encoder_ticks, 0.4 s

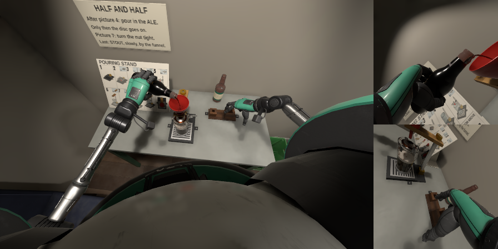R joints -28 47 11 111 64 -51 -29, 351 -348 153, -1 1 -100, 87 50 -1, 96, tips 15 -11 123, 23 102 125, 7 104 125, -10 41 66, -22 39 59. L joints 3 26 -30 110 4 -6 10, 506 31 310, 75 -35 -56, -40 44 -81, 48, tips 17 -16 124, 21 -79 126, 4 -80 125, -13 -81 122, -27 -89 109. Torso joints 412. Base. Head -14 60. Camera 68 -16 704, 47 -12 -87, -24 -97 0
1733,2585,2173,3310,2777,1469,1722,96,15,-11,123,23,102,125,7,104,125,-10,41,66,-22,39,59,2084,2347,1708,3299,2088,1976,2159,48,17,-16,124,21,-79,126,4,-80,125,-13,-81,122,-27,-89,109,412,0,0,2048,1891,2735

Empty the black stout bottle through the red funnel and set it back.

1731,2585,2174,3311,2777,1469,1722,96,16,-11,123,24,104,125,6,105,125,-10,41,66,-21,39,59,2083,2349,1709,3304,2088,1973,2160,33,18,-52,113,20,-56,121,4,-67,122,-13,-77,121,-27,-88,110,412,0,0,2048,1892,2733
